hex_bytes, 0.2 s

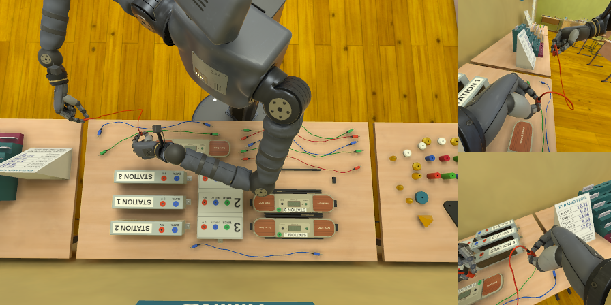R -540 1009 288, 60 68 -42, -60 3 -80, 0, tips 15 37 124, 16 59 125, 7 45 62, -10 43 55, -22 42 51. L -335 1057 232, -29 71 64, 92 2 40, 0, tips 14 -37 124, 16 -58 126, 6 -45 63, -10 -43 56, -22 -42 50. Base. Camera 1261, 0 99 15, 100 0 0

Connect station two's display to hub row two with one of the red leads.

800800800800800800FFF800800800800800800800800800800800800800800800800800800800800800FFF8008008008008008008008008008008008008008008008A18099A7
